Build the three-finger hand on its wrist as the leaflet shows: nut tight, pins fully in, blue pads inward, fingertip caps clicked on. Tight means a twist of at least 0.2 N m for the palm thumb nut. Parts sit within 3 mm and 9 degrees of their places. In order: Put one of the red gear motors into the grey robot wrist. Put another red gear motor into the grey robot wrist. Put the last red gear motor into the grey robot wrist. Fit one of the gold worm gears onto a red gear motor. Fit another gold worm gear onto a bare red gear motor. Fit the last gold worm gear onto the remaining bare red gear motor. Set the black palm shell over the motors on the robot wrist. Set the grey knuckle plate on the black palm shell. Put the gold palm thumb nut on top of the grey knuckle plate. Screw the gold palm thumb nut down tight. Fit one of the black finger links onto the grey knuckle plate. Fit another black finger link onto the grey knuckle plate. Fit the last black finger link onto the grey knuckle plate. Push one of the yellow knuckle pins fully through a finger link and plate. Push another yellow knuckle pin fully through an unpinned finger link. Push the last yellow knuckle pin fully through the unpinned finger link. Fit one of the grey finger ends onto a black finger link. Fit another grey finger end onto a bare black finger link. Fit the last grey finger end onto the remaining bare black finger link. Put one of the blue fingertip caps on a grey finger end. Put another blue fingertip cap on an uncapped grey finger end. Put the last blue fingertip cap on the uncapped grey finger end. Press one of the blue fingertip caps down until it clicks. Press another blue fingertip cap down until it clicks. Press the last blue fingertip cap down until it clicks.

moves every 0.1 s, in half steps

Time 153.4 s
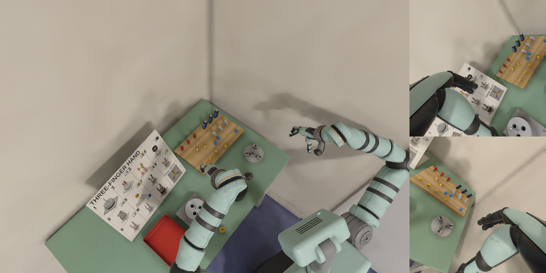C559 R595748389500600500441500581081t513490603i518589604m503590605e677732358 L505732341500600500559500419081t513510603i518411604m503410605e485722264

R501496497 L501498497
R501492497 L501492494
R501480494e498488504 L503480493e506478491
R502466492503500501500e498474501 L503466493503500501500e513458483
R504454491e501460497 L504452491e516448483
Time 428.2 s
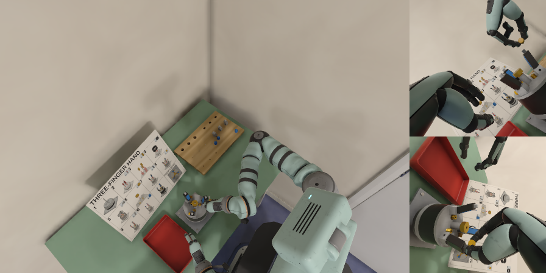C559 R503783336482578560404500471001t513529604i513549606m505538553e555748389 L483790302464572560538570439024t513479604i518442605m504442605e471757199

R489560452532490510500
R494566468530488510500
R497566483522490510500e485526472
R500558496513494506500e490512485
R501544502e499506494
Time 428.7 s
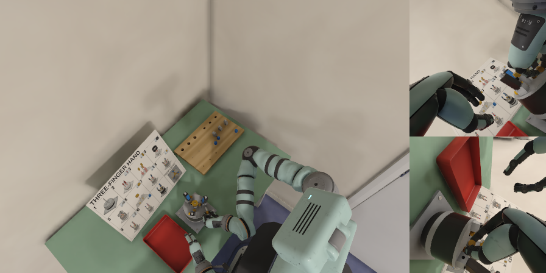C559 R500800330472561574407500464001t513529604i513549606m505538553e548759378 L483790302464572560538570439024t513479604i518442605m504442605e471757199

R500524507e501496502
R499506510e500488507
R499498510
hold
R501498502
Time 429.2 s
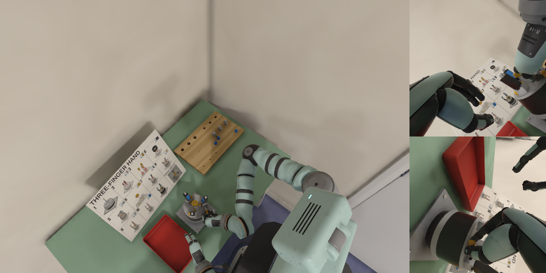C559 R499803332472562573407500464001t513529604i513549606m505538553e548757379 L483790302464572560538570439024t513479604i518442605m504442605e471757199

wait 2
R503496501
hold
R504498502
L504498502
R506496501
hold
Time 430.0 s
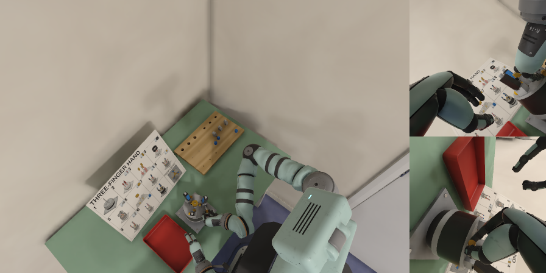C559 R500803333472562573407500464001t513529604i513549606m505538553e548757380 L484790302464572560538570439024t513479604i518442605m504442605e471758199

hold
hold
R499496503496498498500
R499494506491494496500
R500494507
R501496506497498499500
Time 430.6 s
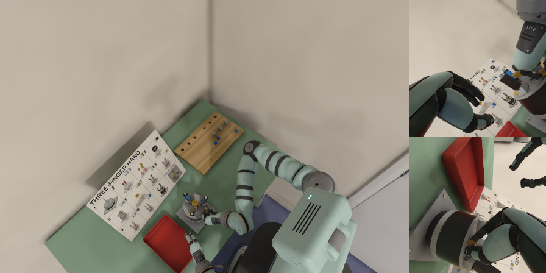C559 R499802334471565570408500462001t513529604i513549606m505538553e549753382 L484790302464572560538570439024t513479604i518442605m504442605e471758199

R500496504
R500496504
R500498504
R500498504
hold
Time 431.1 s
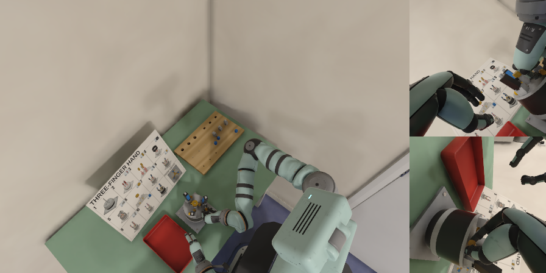C559 R499802335471566570408500461001t513529604i513549606m505538553e549752383 L484790302464572560538570439024t513479604i518442605m504442605e471758199

hold
hold
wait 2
R500498504
R499498510
R499496510
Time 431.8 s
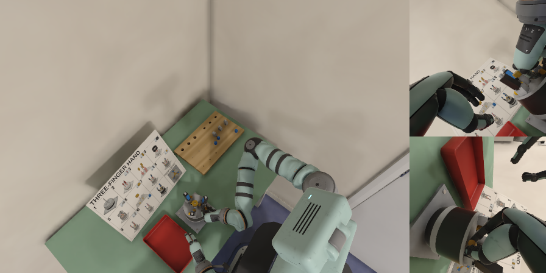C559 R498802336471566570408500461001t513529604i513549606m505538553e550751384 L484790302464572560538570439024t513479604i518442605m504442605e471758199

R499496510
R501498509
R500498507
R500498507
R500498507
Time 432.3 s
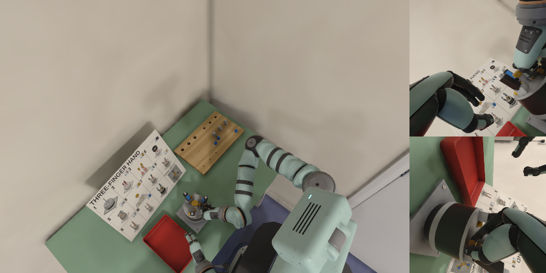C559 R498802339471566570408500461001t513529604i513549606m505538553e550750385 L484790302464572560538570439024t513479604i518442605m504442605e471758199

R500496504
R499496503e496490500
R501498502
R501498502
hold
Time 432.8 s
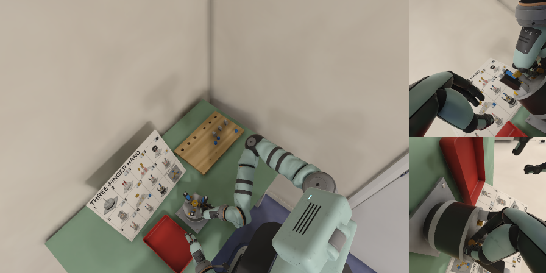C559 R497802339471566570408500461001t513529604i513548605m505538553e550748386 L484790302464572560538570439024t513479604i518442605m504442605e471758199

hold
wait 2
Rt500508498i501493498
Rt500502499i500498499
Rt500499500i500501500
Rt500499500i500501500
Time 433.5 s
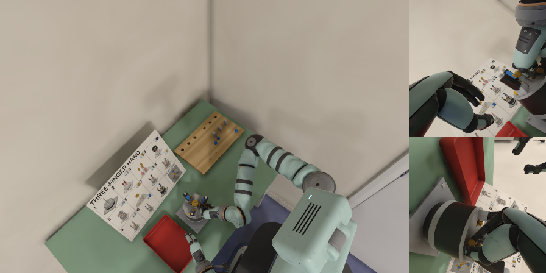C559 R497802339471566570408500461003t513528604i513550606m505538553e550748386 L484790302464572560538570439024t513479604i518442605m504442605e471758200

Rt500498500i500502500
Rt500498500i500502500
Rt500495500i500506500m500500502
Rt499494500i499505500m500498503
Rt499496500m500497505
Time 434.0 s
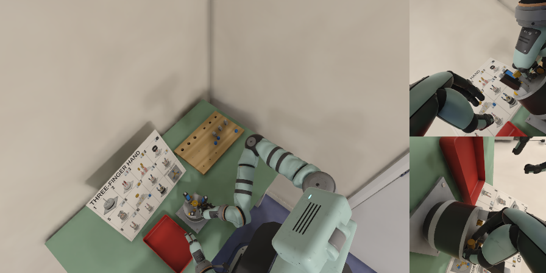C559 R497802339471566570408500461011t513522604i513555606m505537555e550748386 L484790302464572560538570439024t513479604i518442605m504442605e471758200

Rt499500500i500501500m500499505
Rt500501500
hold
Rm500500502
Rm500500502
hold
Rm500501502
hold
R505494497
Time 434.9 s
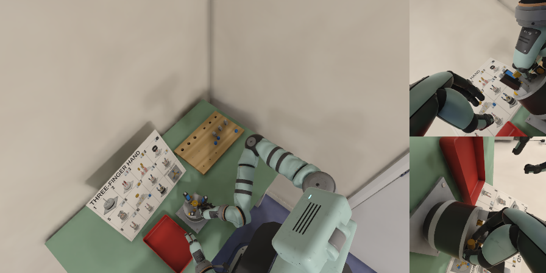C559 R497802339471566570408500461011t513523604i513556606m506537562e550748386 L484790302464572560538570439024t513479604i518442605m504442605e471758199

R506490491
R508484486
R511478479
R510470482
R509462488
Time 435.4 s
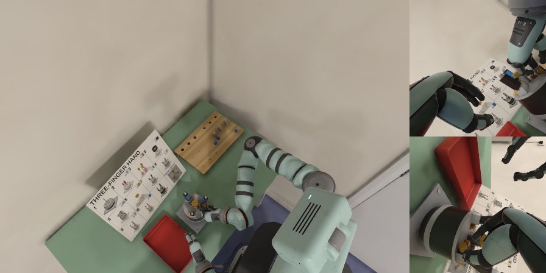C559 R499798336471566569408500461011t513523604i513556606m506537562e549750384 L484790302464572560538570439024t513479604i518442605m504442605e471758199

R505450492e493482500
R502440499e493470504
R500444504e497470507
R501460506e500476507
R500476504
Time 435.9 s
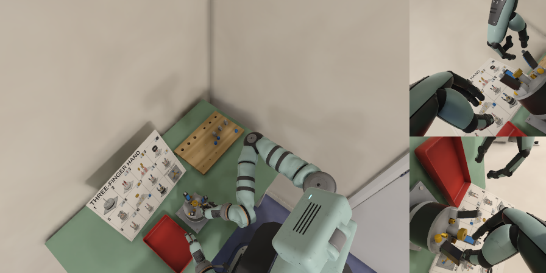C559 R499785335471566569408500461011t513523604i513556606m506537562e548743386 L484790302464572560538570439024t513479604i518442605m504442605e471758199

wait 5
R502498499
hold
hold
hold
Rt500499500i500502500m500500501
Rt500491502i500511502m499501511
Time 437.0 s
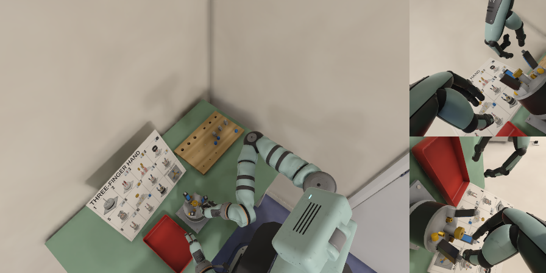C559 R499784335471566570408500461012t513522604i513557606m506537563e548743386 L484790302464572560538570439024t513479604i518442605m504442605e471758199

Rt500479502i501521501m498512529
Rt500472499i504527499m497538539
Rt500476497i506522497m500548530
Ri506512497m502536512
Rm502521501
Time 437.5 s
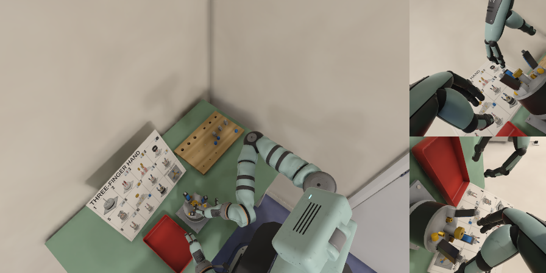C559 R499784335471566570408500461081t512491604i519587605m505583606e548743386 L484790302464572560538570439024t513479604i518442605m504442605e471758199

Rm501509499
hold
Rt500503501i500501500m501500500
R504494502t500510501i500496500m500494500
R504488507t500515501i500490500m500488500
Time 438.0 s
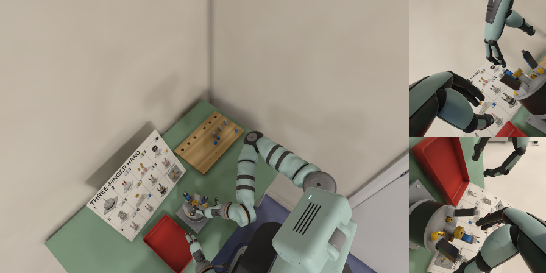C559 R499783336471566570408500461075t512496605i520582606m505585605e548742386 L484790302464572560538570439024t513479604i518442605m504442605e471758199

R504484518500502500500t500512500i500490500m500488500
R507484534497506499500t500510500i500491500m500488500
R509488553494510499500t500511500i500490500m500488500
R512492573492516498500t500513500i500490500m500488500
R514500588489522497500i500490500m500488500e565466544
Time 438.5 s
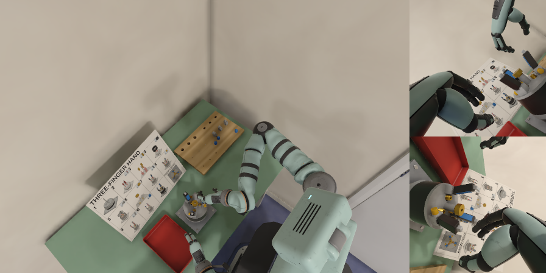C559 R501781350479570569404500471038t512515605i520566606m505566605e558737394 L484790302464572560538570439024t513479604i518442605m504442605e471757199

R515504599488526496500t500503500i500495500m500495500e573468542
R512506603486528497500t500499500m500499500e577474537
R514510602485528498500t501504499i500496499m500498499e573476527
R515514604483530499500t500502500i500497500m500498500
R515514604484532501500t500503500i500497500m500498500
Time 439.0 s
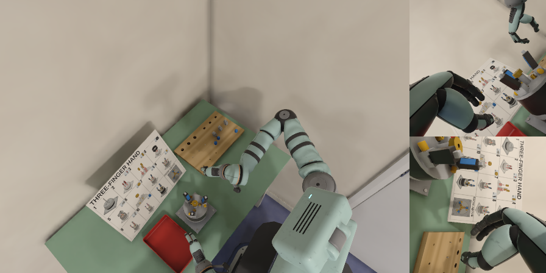C559 R505785379499580560400500498029t513519604i520560606m505560605e578730403 L484790302464572560538570439024t513479604i518442605m504442605e471757199

R514516602484532501500t500506499i500496499m500496499
R514518602484532501500t499500500i500500499m500499500
R514518602483532503500t500498500i500502500
R516518601484532505500
R516520601484532505500m500501500
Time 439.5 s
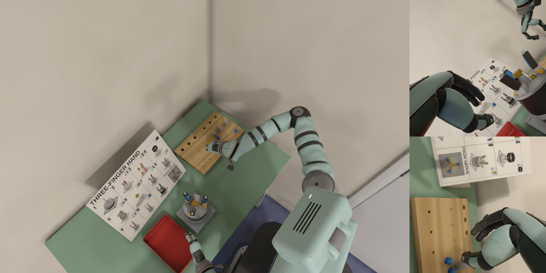C559 R509791407514589544404500529028t513519604i520560605m505559605e591728405 L484790302464572560538570439024t513479604i518442605m504442605e471758199

R516522601484530505500e517496501
R514522602485530507500e507498500
R516524601486530508500
R515526599488528507500
R516530598489526509500
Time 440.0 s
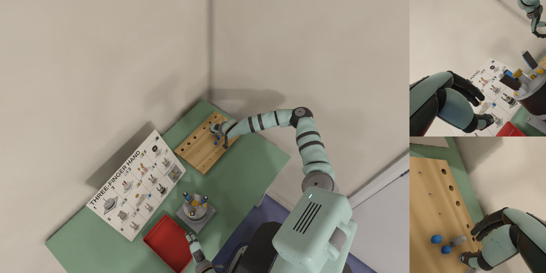C559 R513799436518595526416501555029t513519604i520560605m505560605e594729405 L484790302464572560538570439024t513479604i518442605m504442605e471758199

R515530592491524508500
R513530581494518506500
R509528560498510504500
R508528540
R503524520501502502500
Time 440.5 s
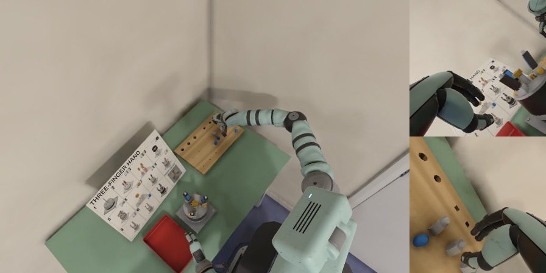C559 R516808454517597519424501565029t513519604i520560605m505560605e590735404 L484790302464572560538570439024t513479604i518442605m504442605e471758199

R500518504
R501510497
R501504497
hold
R501498497
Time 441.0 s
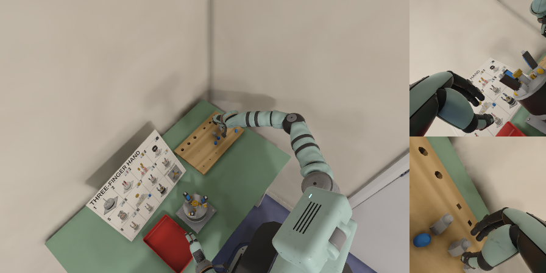C559 R516811454517597520424500565029t513519604i520560605m505560605e589737404 L484790302464572560538570439024t513479604i518442605m504442605e471758199

hold
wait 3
R500496496
hold
R500494496
hold
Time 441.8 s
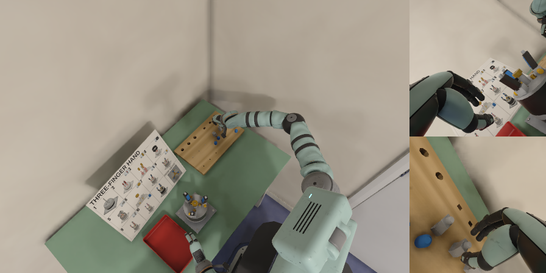C559 R516811454517597520424500565029t513519604i520560605m505560605e589737404 L484790302464572560538570439024t513479604i518442605m504442605e471758199

hold
R503498498
R503504498
R503510498
R503512498
R502512499t500503500i500497500m500498500
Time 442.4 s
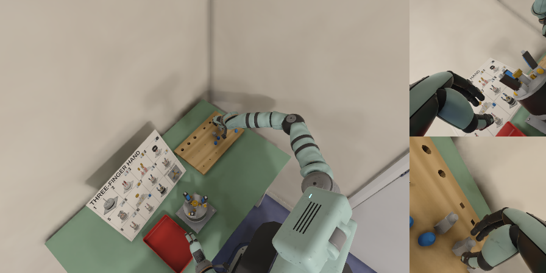C559 R516814454517597520424500565029t513519604i520560605m505560605e589739404 L484790302464572560538570439024t513479604i518442605m504442605e471758199

R501512497t500504500i500498500
R502508496t500502500
R502504499t500503500i500498500m500498500
R502500499t500508498i500495499m500496499
Rt500499500i500499500m500499500
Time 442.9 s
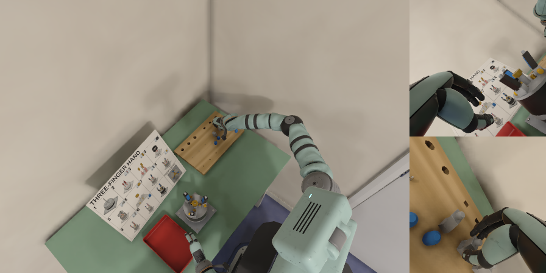C559 R516816454517597520424500565020t513524604i520556605m505556605e588740403 L484790302464572560538570439024t513479604i518442605m504442605e471758199

Rt500500501i500498500m500498500
Rt500501501i500497501m500496501
Rt500504500i500496500
Rt500505500i500495500m500495500
Rt500501500i500498500m500499500
